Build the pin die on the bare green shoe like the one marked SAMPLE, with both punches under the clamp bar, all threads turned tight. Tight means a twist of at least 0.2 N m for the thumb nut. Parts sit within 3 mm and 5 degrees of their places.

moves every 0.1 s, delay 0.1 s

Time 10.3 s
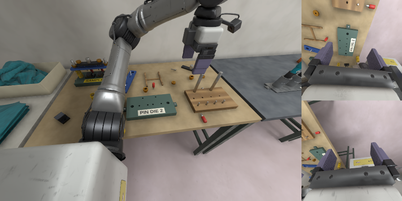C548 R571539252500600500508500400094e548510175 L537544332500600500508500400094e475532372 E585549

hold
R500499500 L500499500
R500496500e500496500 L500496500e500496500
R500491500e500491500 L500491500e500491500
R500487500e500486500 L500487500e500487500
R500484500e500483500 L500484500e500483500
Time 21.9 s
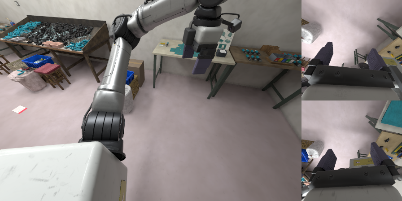C548 R571539252500600500508500400094e549510177 L537543332500600500508500400094e472531372 E585549

B499499439
B499498435
B500498432
B500498429
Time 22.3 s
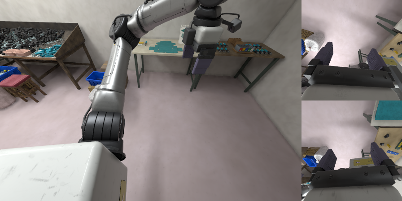C548 R571539252500600500508500400094e549510178 L537543332500600500508500400094e471531372 E585549

B500498427
B500498426
B499497423
B500497420
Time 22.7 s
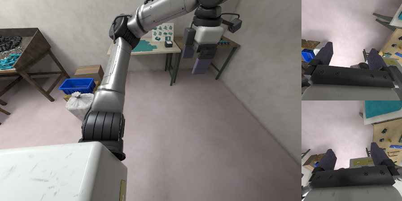C548 R571539252500600500508500400094e549510178 L537543332500600500508500400094e471531372 E585549

B501497418
B500497417
B500497417
B501497416
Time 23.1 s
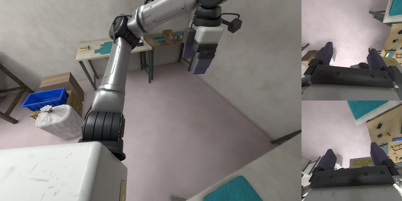C548 R571539252500600500508500400094e549510178 L537543332500600500508500400094e470531373 E585549

B501497415
B501497414
B502497414
B502497413
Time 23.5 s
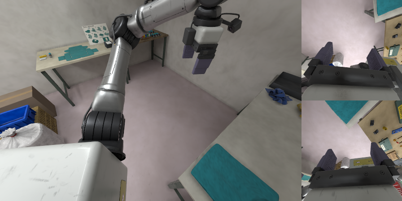C548 R571539252500600500508500400094e549510178 L537543332500600500508500400094e470531373 E585549

B502497414
B502498415
B502498416
B502498416
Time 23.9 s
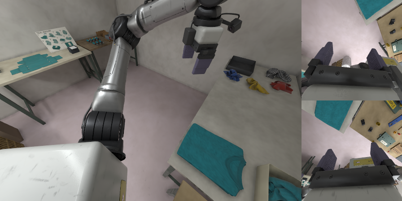C548 R571539252500600500508500400094e549510178 L537543332500600500508500400094e470531372 E585549

B502498418
B502498419
B502499421
B502499423
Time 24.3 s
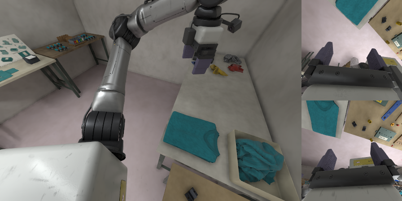C548 R571539252500600500508500400094e549510178 L537543332500600500508500400094e470531372 E585549

B502499426
B502499427
B502499430
B502500433
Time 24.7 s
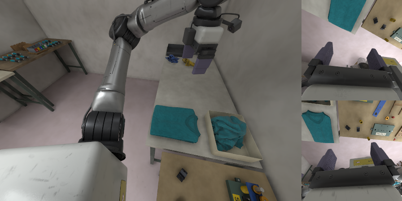C548 R571539252500600500508500400094e549510178 L537543332500600500508500400094e471531372 E585549

B502500436
B501499439
B501500443
B501500446
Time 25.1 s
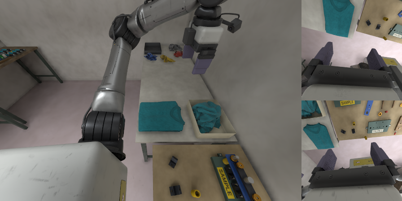C548 R571539252500600500508500400094e549510177 L537543332500600500508500400094e472531372 E585549

B501500449
B501500453
B501500461
hold
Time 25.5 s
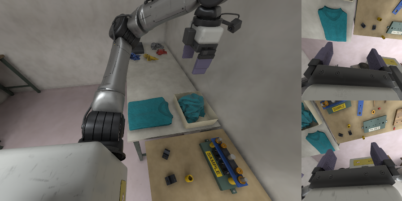C548 R571539252500600500508500400094e549510177 L537543332500600500508500400094e473531372 E585549

hold
B501500501
hold
hold
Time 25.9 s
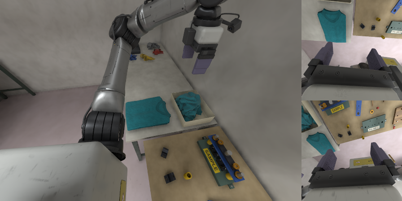C548 R571539252500600500508500400094e548510175 L537543332500600500508500400094e475531372 E585549

hold
hold
hold
hold
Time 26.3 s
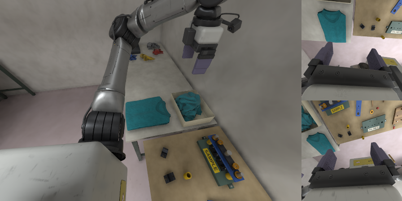C548 R571539252500600500508500400094e548510175 L537543332500600500508500400094e475531372 E585549

hold
E496501
E481502
E456505
E427509
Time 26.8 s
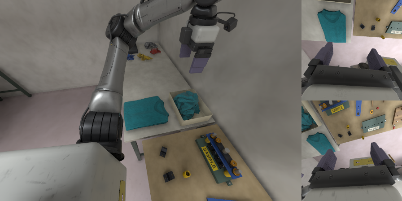C548 R570539255500600500513500401094e550510177 L533543333500600500513500401094e469531371 E583549

E399513
E375516
E355519
E341520
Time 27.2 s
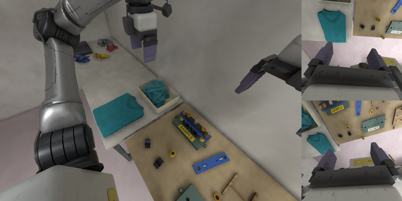C552 R554538283500600500554500416094e569509204 L486542338500600500554500416094e412530344 E557552

E333521
E332521
E338521
E349519
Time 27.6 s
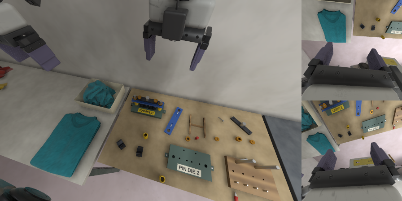C557 R507537306500600500596500473094e570507257 L420541303500600500596500473094e361529259 E516557

E367517
E390514
E418511
E449507
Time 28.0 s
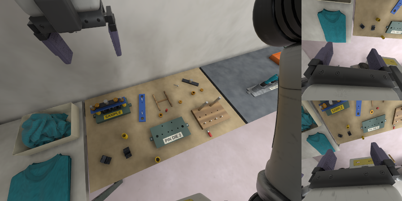C561 R467536299500600500596500529094e547506292 L396540249500600500596500529094e369528180 E483561

hold
hold
hold
hold
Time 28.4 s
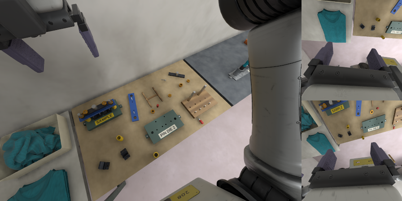C562 R459535294500600500591500541094e539506298 L395539236500600500591500541094e378527164 E476562

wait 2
R513508502500498500500 L502514501500504500500e494512502
R526517505500497500500 L504530503500509500500e488525505
R536523507500496500500 L506543505500513500500e486533506
R541526507500495500500 L507549505500515500500e488532503
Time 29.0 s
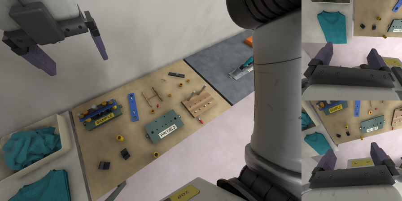C562 R465539295500600500590500543094e545507301 L396546237500600500594500535094e375533165 E476562

R543528508500494500500 L507553505500515500500e492526500
R543528508500494500500 L507553505500515500500e494522499
R543528508500495499500 L507553505500516500500e495520499
R544528507499495499500 L507553506500516500500e496516500
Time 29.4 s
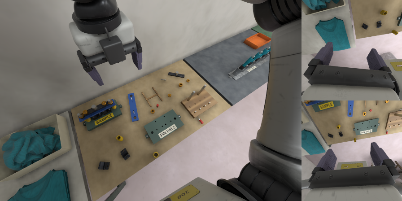C562 R483551299500600501586500551094e564512308 L399568239499600500599501513094e371545165 E476562

R543528507499494500500 L507553505500516499500e497513501
R543528508500494500500 L507553505500516499500
R543528508500494500500 L507553505500516500500
R543528508500495499500 L507552505501515500500e497515510
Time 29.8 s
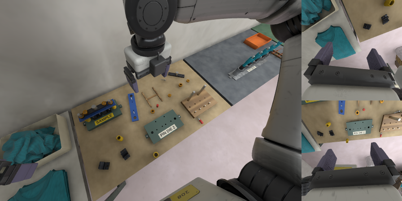C562 R502563302500600500582500558094e584521312 L402592241500600500599500488094e369551166 E476562

R543527508500495499500 L507551506501515500500e496517512
R544527508500494500500 L506550505500515500500
R544528508500494500500 L506542504500513500500
R543528507500495499500e544524487 L504532503500509500500
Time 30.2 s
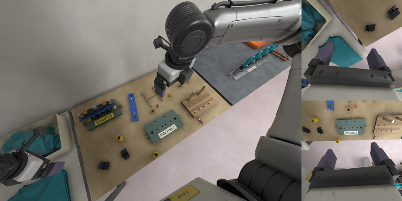C562 R522576306500600500576500565094e603532312 L405615244500600500594500465094e368557172 E476562

R543528507500495499500 L502517502500505500500
R543528508500494500500
R543528508500494500500
R542527507500495500500
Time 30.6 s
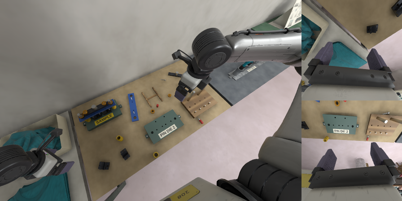C562 R541588309500600500570500571094e623545305 L406624245500600500590500456094e367559175 E476562

R543528507500495499500
R544528508500495499500
R543528508500494500500
R543528507500494500500
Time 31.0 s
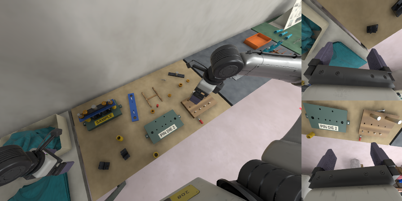C562 R560601312500600500564500577094e639558292 L406624245500600500590500457094e367559175 E476562

R543528507500495500500
R543527508501495499500
R543527508501495499500
R541527507500495500500e514515467
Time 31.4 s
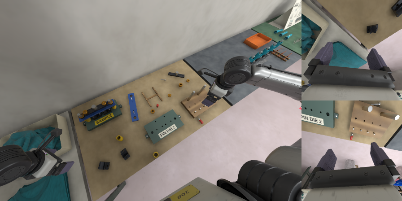C562 R579613316500600500557500582094e650568276 L406624244500600500590500457094e367559175 E476562

R536523506500495500500e511512473
R528518506500496500500e507510480
R516510504 L500500500e500503500
hold
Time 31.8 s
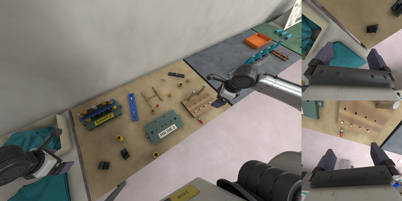C562 R595623318500600500551501586094e655573264 L406624244500600500590500457094e367559175 E476562

hold
hold
hold
R494509498500501500460
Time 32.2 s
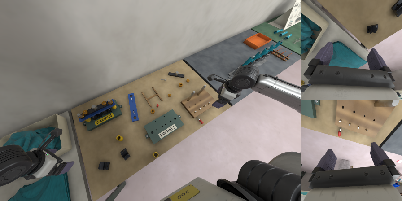C562 R596624319500600500551500586094e656574263 L406624244500600500590500457094e367560175 E476562

R488519497500503500460
R483528496500506500460
R479534496501508500500
R478538496501509500500
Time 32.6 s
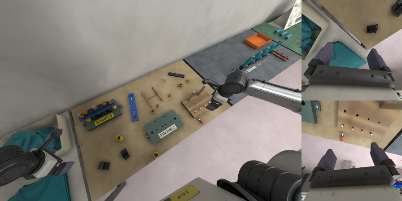C562 R590634317500600500557500582092e654572267 L406624244500600500590500457094e367560175 E476562

R479539495500509500460
R482540496500509500460
R485538497500508501460e484502525
R491531498500505501466e487506518
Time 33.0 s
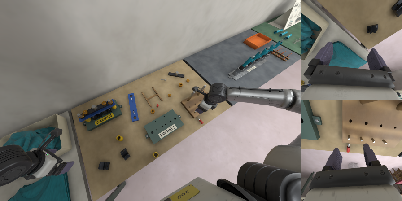C562 R582651316500600500567500574056e648570280 L406624244500600500590500457094e367560175 E476562

R496522499500502500500e492506511
R499511499
hold
hold
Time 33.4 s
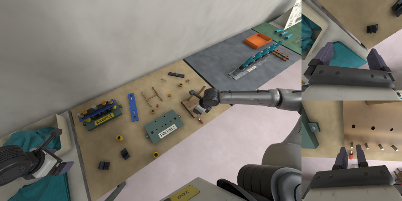C562 R580659315500600500570500572026e644572286 L406624244500600500590500457094e367559175 E476562

hold
hold
R500508501
R500516500
R499518500
